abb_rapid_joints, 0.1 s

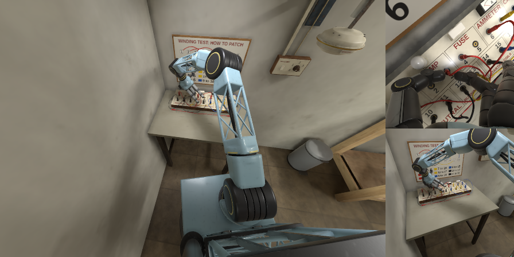R joints 1 59 29 67 -51 71 -172, 898 99 65, 6 -39 -92, -86 -49 15, 17, tips 0 -21 158, 30 119 162, 0 19 160, -30 122 159. Torso joints 445. Base. Camera 13 195 786, 58 -7 -81, -12 -99 0
MoveAbsJ [1.1,59.0,29.4,66.9,-51.4,71.4,-171.9], vmax, fine, tool0;
g_MoveTo 17.2;
Set_thumb [0.0,-21.4,157.7];
Set_index [30.3,118.5,161.8];
Set_middle [0.0,19.1,159.8];
Set_ring [-30.3,122.3,158.8];
Set_torso [444.7];
Set_base [0.0,0.0,0.0];

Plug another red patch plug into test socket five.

MoveAbsJ [1.6,57.8,29.6,68.6,-51.6,69.4,-170.8], vmax, fine, tool0;
g_MoveTo 21.6;
Set_thumb [0.0,-23.4,157.7];
Set_index [30.3,124.5,156.9];
Set_middle [0.0,21.7,159.9];
Set_ring [-30.3,124.8,156.2];
